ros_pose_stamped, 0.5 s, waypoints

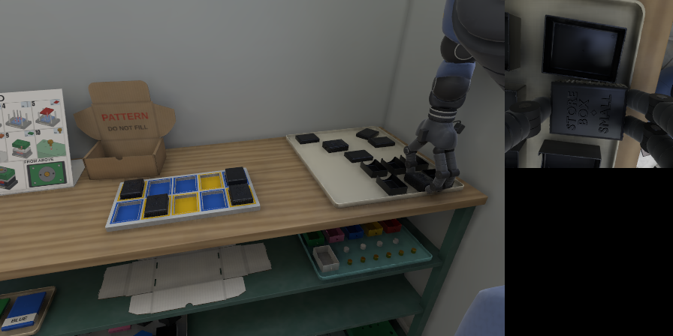R -300 -681 35, 0 0 -100, 0 100 0, 72, tips 0 -49 176, 15 46 177, -15 45 176. Base. Camera 337 -80 498, -20 -85 -49, -97 24 -2
pose: {position: {x: -0.2997, y: -0.6809, z: 0.0353}, orientation: {x: -0.002, y: 1.000, z: 0.002, w: 0.002}}
gripper: {position: 0.0718}
thumb: {thumb_x: 0.0000, thumb_y: -0.0489, thumb_z: 0.1760}
index: {index_x: 0.0152, index_y: 0.0455, index_z: 0.1768}
middle: {middle_x: -0.0152, middle_y: 0.0454, middle_z: 0.1765}
base: {forward: 0.0000, left: 0.0000, turn_left: 0.000}

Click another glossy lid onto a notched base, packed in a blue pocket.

pose: {position: {x: -0.2876, y: -0.6810, z: 0.0752}, orientation: {x: -0.006, y: 1.000, z: -0.001, w: 0.001}}
gripper: {position: 0.0569}
thumb: {thumb_x: 0.0000, thumb_y: -0.0201, thumb_z: 0.1703}
index: {index_x: 0.0152, index_y: 0.0256, index_z: 0.1740}
middle: {middle_x: -0.0152, middle_y: 0.0256, middle_z: 0.1739}
